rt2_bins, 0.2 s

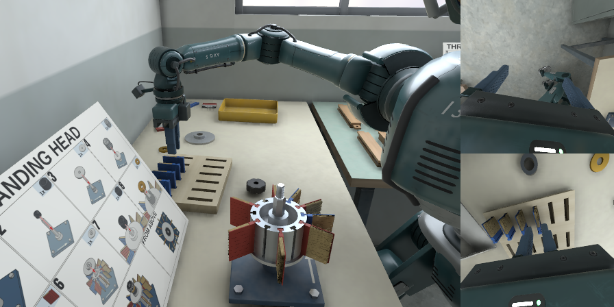R 522 -319 93, -1 -1 -100, -28 -96 1, 19. L -3 561 175, -1 0 -100, 84 -54 -1, 110. Base. Camera 472 428 449, -11 -88 -45, -99 12 0

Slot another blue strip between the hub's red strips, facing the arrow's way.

0 128 127 126 128 129 129 211 128 128 128 128 128 128 0 128 128 128
